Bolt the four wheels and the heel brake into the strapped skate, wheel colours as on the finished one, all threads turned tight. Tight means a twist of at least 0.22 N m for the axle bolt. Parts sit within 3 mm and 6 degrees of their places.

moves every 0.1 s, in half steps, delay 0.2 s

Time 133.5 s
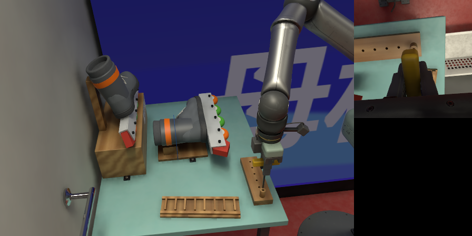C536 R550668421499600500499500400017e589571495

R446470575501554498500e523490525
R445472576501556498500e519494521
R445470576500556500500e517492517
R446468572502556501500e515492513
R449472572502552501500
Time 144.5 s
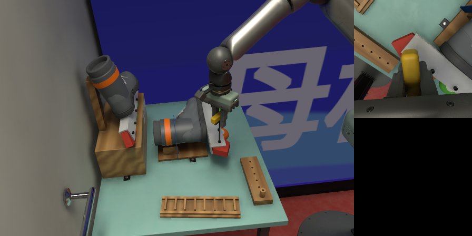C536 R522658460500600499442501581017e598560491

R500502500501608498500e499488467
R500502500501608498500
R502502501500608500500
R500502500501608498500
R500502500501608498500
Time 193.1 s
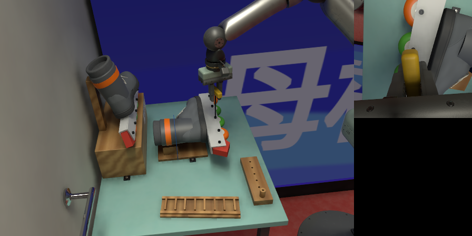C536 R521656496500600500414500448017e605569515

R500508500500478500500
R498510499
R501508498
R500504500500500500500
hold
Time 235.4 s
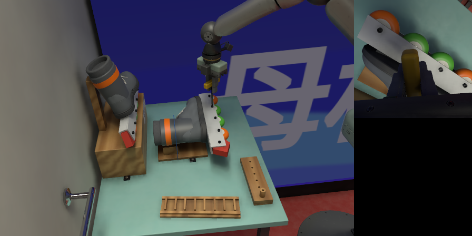C536 R520659516500600500568500427017e595560484

R500498500501486498500
R500484500
R500470503500494500500
R500476513500482500500
R499494523500470500500
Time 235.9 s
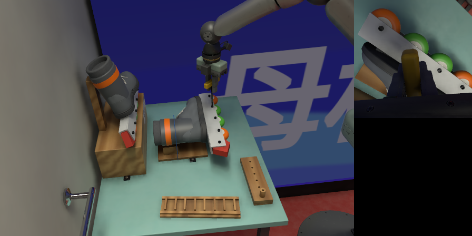C536 R520656516500600500573500431017e596559484

R497502540500464500500
R495502554500464500500
R496502563500464500500
R496504560500464500500
R495500546500464500500
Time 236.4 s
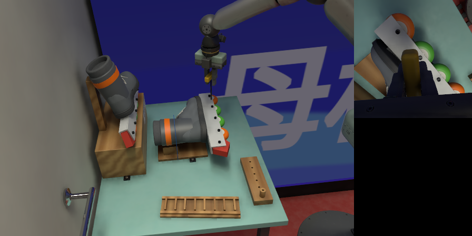C536 R519655526500600500590500456017e595562492

R498500530500460500500
R498500514500434500500
R502502504500408500500e512504529
R502500501500396500500
R501498498500394500500
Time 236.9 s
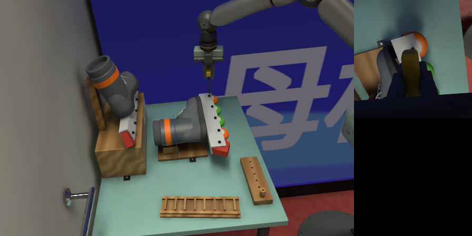C536 R519655535500600500600500505017e596566500

R501500498500394500500
R500502500498396499500
R499500502498396499500
R500500500500394500500
R500500500500394500500e515508529
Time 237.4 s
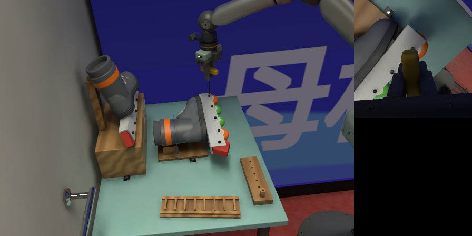C536 R519655535500600500549500587017e599567506

R500500500500394500500
R500500500500394500500
R500498497500394500500
R500500500500394500500
R500502503500394500500
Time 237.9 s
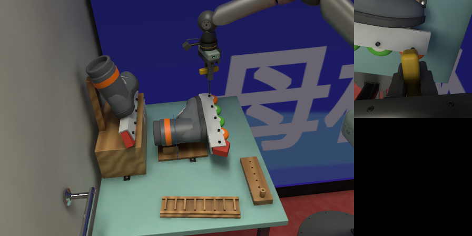C536 R519655535500600500451500587017e602569513

R499500502498394499500
R500498500498394499500e509518529
R498500499500394500500
R502500501499396502500
R500500500499394502500
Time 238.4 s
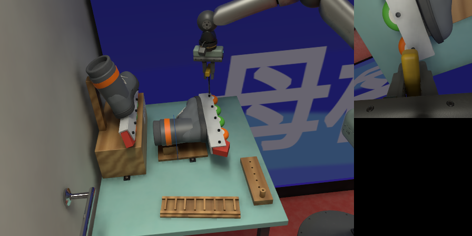C536 R519655535501600500400501503017e605573520

R499500502500398500500
R500506500500424500500
R498512499500454500500
R500514500500478500500
R498514499
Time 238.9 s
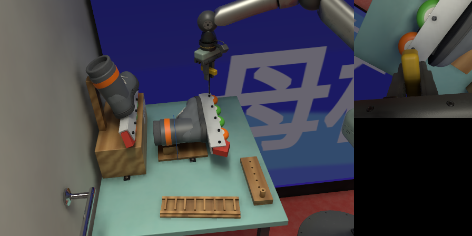C536 R519656535500600500432500427017e606577524

R500508500
hold
hold
R500502500500544500500e500498497
R502502501500588500500
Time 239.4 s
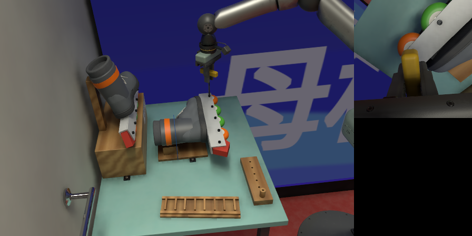C536 R519658535500600500436500423017e606577524

R502502501500604500500
R500502500501604498500
R501502498501604498500
R500502500501604498500
R500502500500604500500e491490479
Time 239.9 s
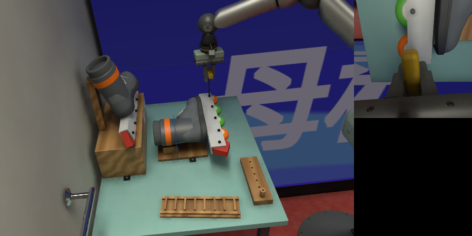C536 R519658535500600500400500505017e604573519

R500502500500604500500
R500502500500604500500
R498502499501604498500
R498502499501604498500
R500502500500604500500e492492482
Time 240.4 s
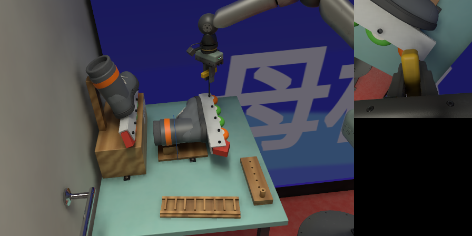C536 R519658535500600500451500587017e602570512

R500502500500604500500
R500502500500604500500
R500502500500602500500
R500502500500604500500
R498502499501604498500
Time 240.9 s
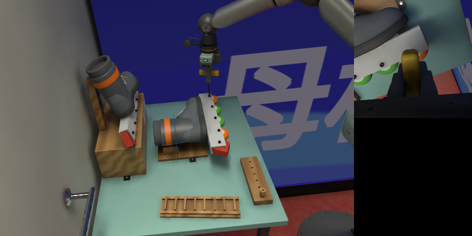C536 R519658535500600500546500589017e599568506

R498502499501604498500
R500502500500604500500
R500502500500604500500e492498482
R500502500500602500500
R502502501500602500500
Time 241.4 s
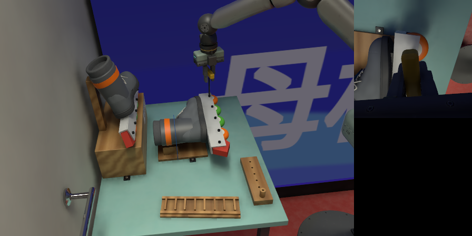C536 R519658535500600500600500509017e595567500

R500502500501604498500
R500502500501604498500
R500502500501604498500
R502502501500604500500
R500502500501604498500
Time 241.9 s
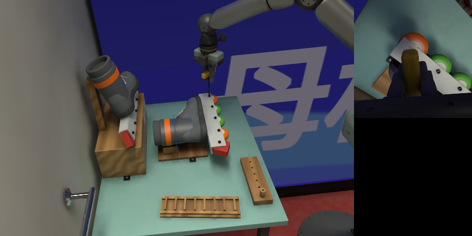C536 R519658535500600500561500421017e592567493

R500502500501596498500e489504482
R500502500501560498500
hold
hold
hold
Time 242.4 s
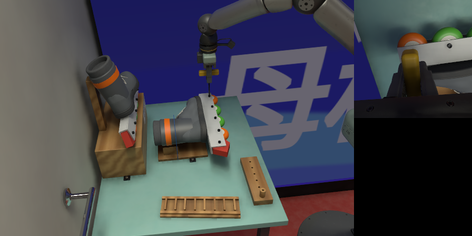C536 R519658535500600500499500400017e590567489

R502494501500492500500
R502488501500478500500
R502488501500446500500
R498496499500414500500
R500500500500402500500
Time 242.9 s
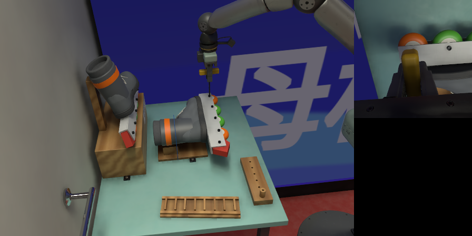C536 R519656535500600500521500402017e591566490

R500498500500400500500
R500498500500398500500
R498500499500398500500
R498500499498398499500
R500500500498398499500e514504530
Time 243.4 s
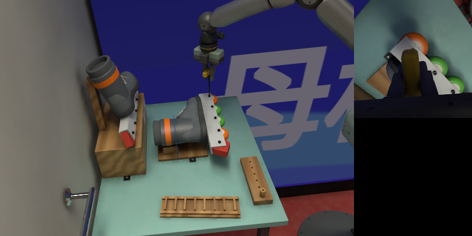C536 R519656535500600500592500462017e594566495

R502502501500398500500
R502500501500400500500
R500498497500400500500
R500500500500398500500
R500500500500398500500
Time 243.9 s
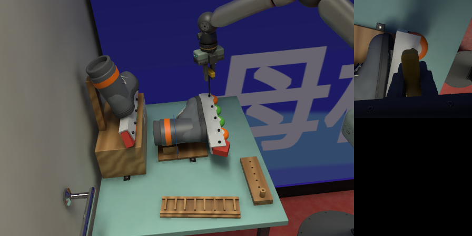C536 R519656535500600500583500555017e597566502

R500500500498398499500
R500500500498398499500e514508530
R500500500500398500500
R502500501499398502500
R501500498500400500500
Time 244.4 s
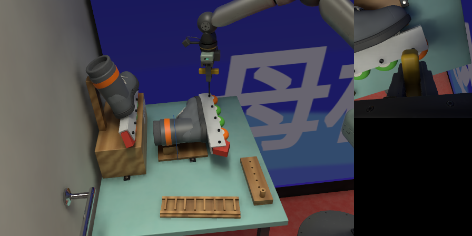C536 R519656535500600500500500600017e600568509

R500500500500400500500
R500500500500398500500
R500500503500398500500
R500500500500398500500e511518528
R498500499500398500500
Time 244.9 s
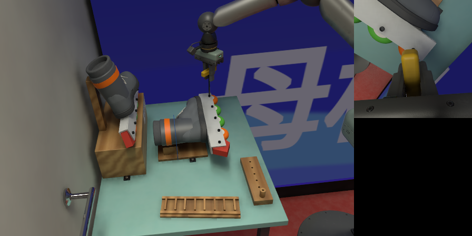C536 R519656535500600500417500556017e603570515

R500500500500398500500
R500500500500398500500
R500502500500404500500
R500502500500426500500
R500502500500454500500
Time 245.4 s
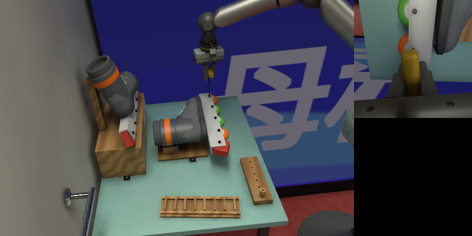C536 R519656535500600500407500464017e605575521

R500508500500478500500
R500512500
R500508500
R499502502498500499500
hold
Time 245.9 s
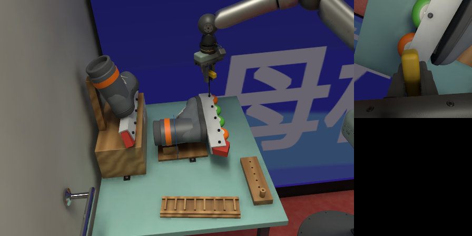C536 R519658535500600500417500445017e606576523

R500502500
R501502498502508501500
R500502500500546500500
R500502500500586500500e493490486
R500502500501602498500
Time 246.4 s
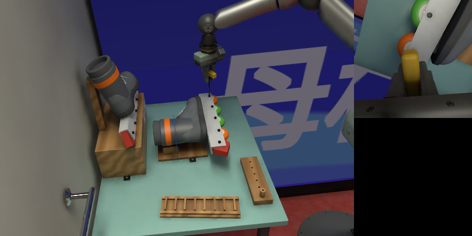C536 R519658535500600500409500458017e605575522

R502502501500606500500
R500502500500606500500
R500502500501606498500
R500502500501606498500
R500502500500606500500e490490481
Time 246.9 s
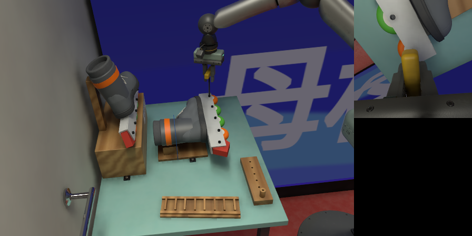C536 R519658535500600500416500554017e603571516

R500502500500606500500
R500502500500606500500
R498502499501606498500
R498502499501604498500
R500502500500606500500
